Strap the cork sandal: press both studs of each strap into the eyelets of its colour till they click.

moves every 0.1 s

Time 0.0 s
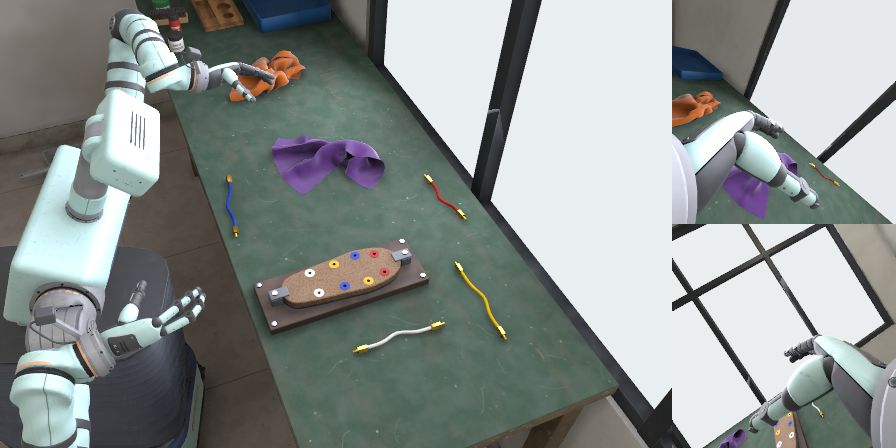C548 R438690390534506594592479468080t513490603i518589604m503590605e392761331 L460699529588532466469485406080t513510603i518411604m503411605e379697584

R499498500 L499499501
Lm500501500
Li498500500m500516499
Li496500500m500537488
R498499501 Li496500500m501547468
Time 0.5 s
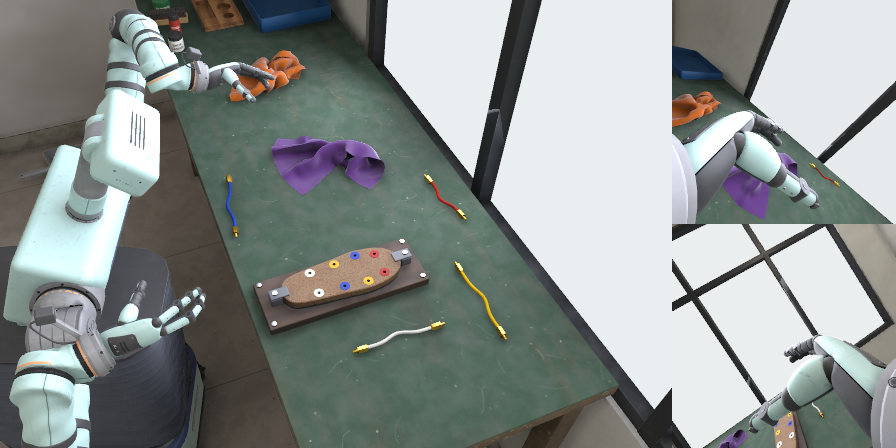C548 R438690390534506594592479468080t513490603i518589604m503590605e392761331 L460700529588532466469486406073t513510603i515411604m503438599e379697584

Li497500500m502536463
Lm501516473
Lm501504488
Lm500502494
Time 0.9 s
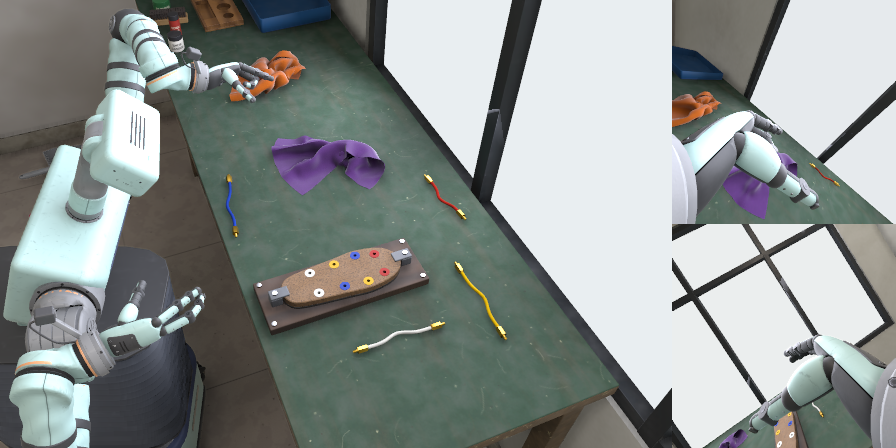C548 R438690390534506594592479468080t513490603i518589604m503590605e392761331 L460700529588532466469486406061t513510603i513411604m505463566e379697584

Lm500500496
Rm500499500 Lm500500497
Ri498500500m500484499
Ri496500500m500463488
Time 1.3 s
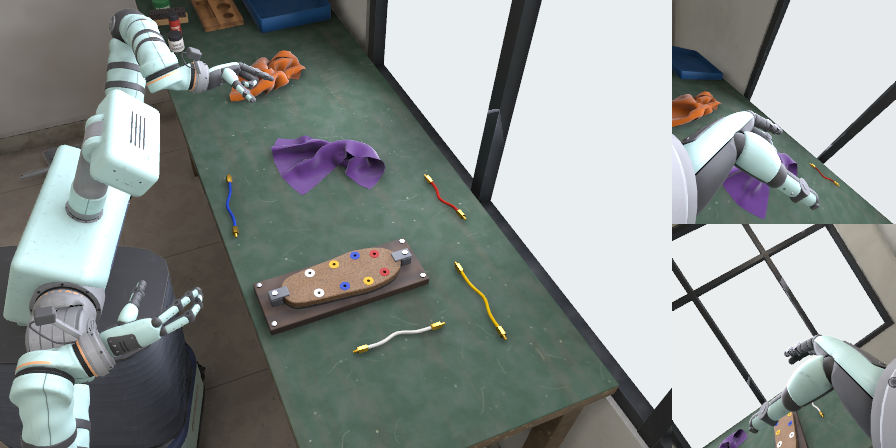C548 R438690390534506594592479468080t513490603i517589604m503586605e392761331 L460700529588532466469486406061t513511603i513411604m505463563e379697584

Ri496500500m501453468
Ri497500500m502464463
Rm501484473
hold
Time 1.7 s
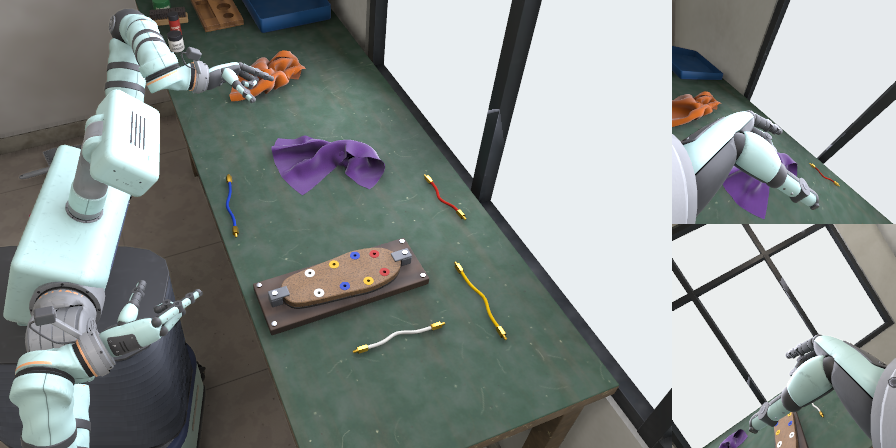C548 R438690390534506594592479468061t513490603i513589604m505537568e392761331 L460700529588532466469486406061t513511603i513411604m505463563e379697584

Rm500498494
Rm500500496
R498494500e496496499 L497494500e495493498
R495485500500500499500e488487499 L495484500500500499500e484478494
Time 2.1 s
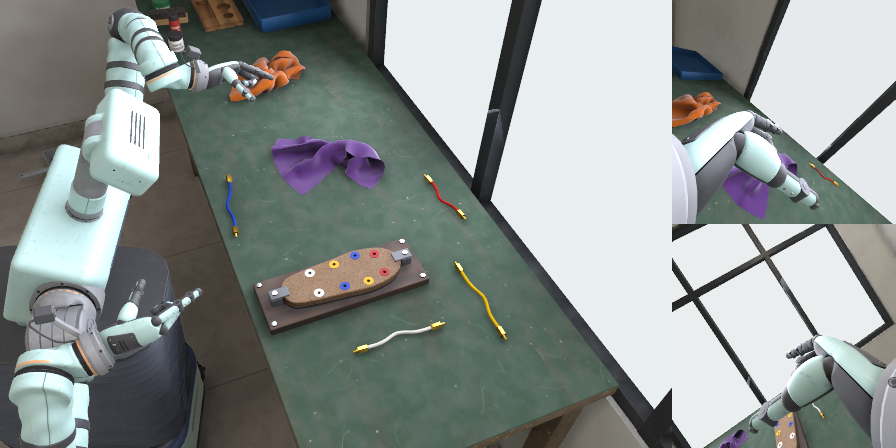C548 R438688390534506594592479468061t513489603i513589604m505537563e391760330 L460698529588532466469486406061t513511603i513411604m505463563e379696584

R494477500e482478499 L494476501e476463490
R495474500500500499500e481474499 L494474501500500499500e475456488
R499478500e481475500 L498478501e479456486
R503485500500500501500e482480500 L503486501500500501500e484458486
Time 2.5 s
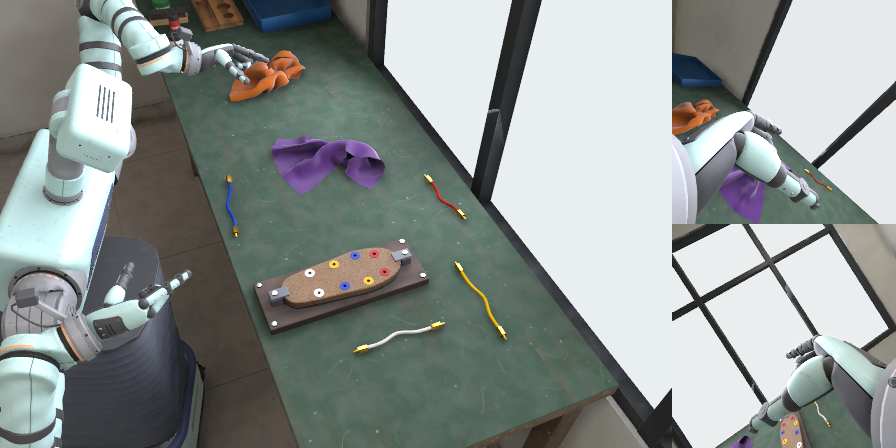C548 R436678390534506594592478468061t513489603i513589604m505537563e383749330 L459687529589531466468486406061t513511603i513411604m505463563e368679579

R506494501e486488500 L505495501e491471488
R504500501 L503500501500500501500e496487493
L501501501
hold
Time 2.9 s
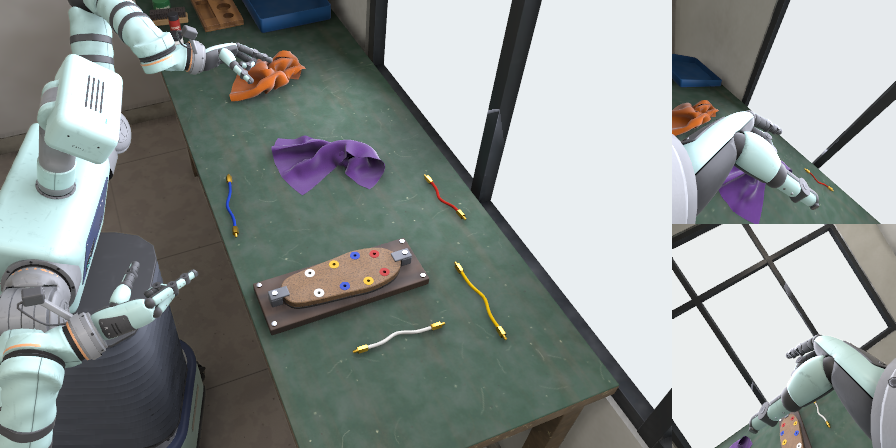C548 R438678390534506594592479468061t513489603i513589604m505537563e379747330 L460688529588533466469486406061t513511603i513411604m505463563e365671576

hold
hold
B505499503
R499498500 B517498512
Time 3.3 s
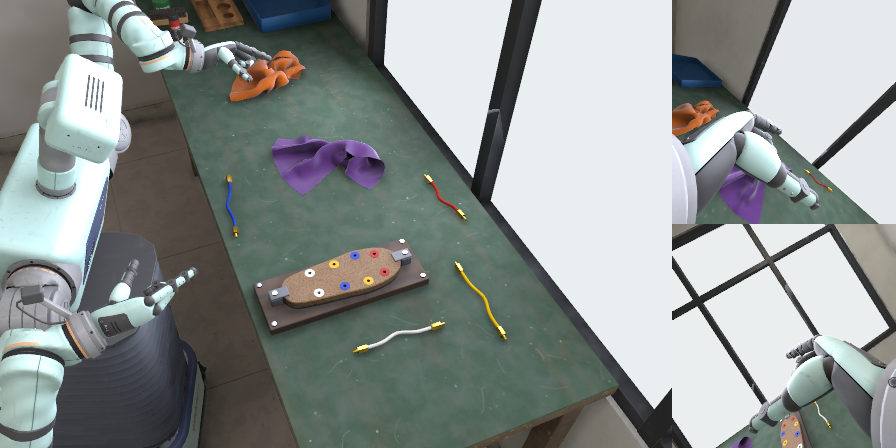C548 R438677391533506594592478469061t513489603i513589604m505537563e381747330 L460687530589532466469486406061t513511603i513411604m505463563e365671576

R503499500500500501500 B532497522
B545496530
B551496534
B551496534
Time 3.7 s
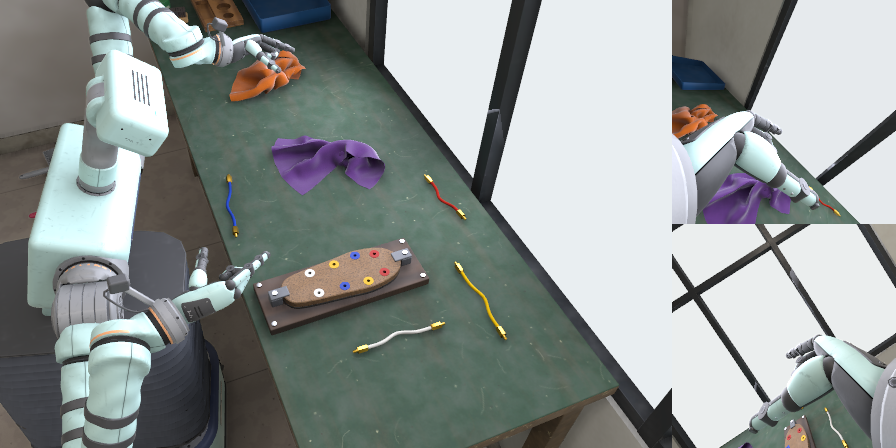C548 R465678399526507596595480476061t513489603i513589604m505537563e408746333 L475689539590533473477485404061t513511603i513411604m505463563e374671576

R498498499500500500500 L498498499 B500500500
hold
hold
hold
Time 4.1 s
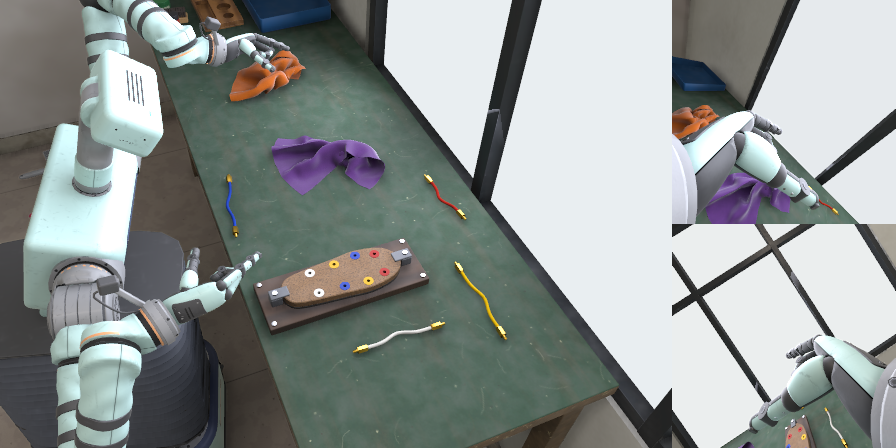C548 R459677396526506596595479475061t513489603i513589604m505537563e408746333 L470686537591531473476486404061t513511603i513411604m505463563e373671576

hold
hold
hold
hold
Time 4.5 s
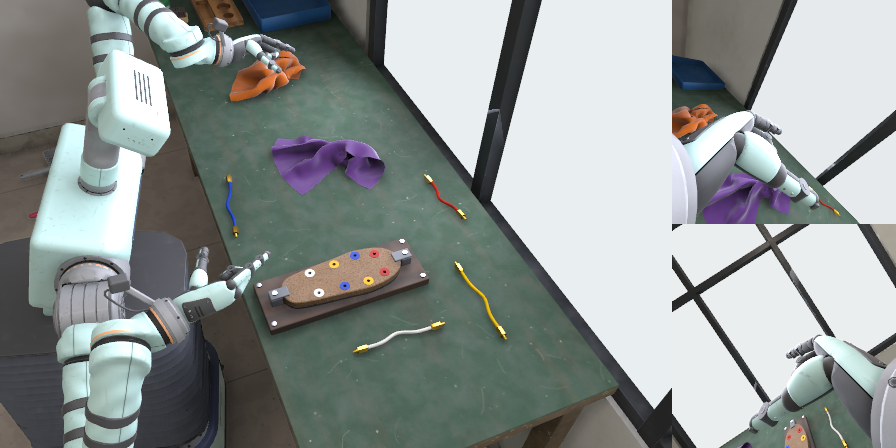C548 R462678397526506596595480475061t513489603i513589604m505537563e409746333 L473688538591532473477486404061t513511603i513411604m505463563e374671576

hold
R499499500
hold
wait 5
Le498497496
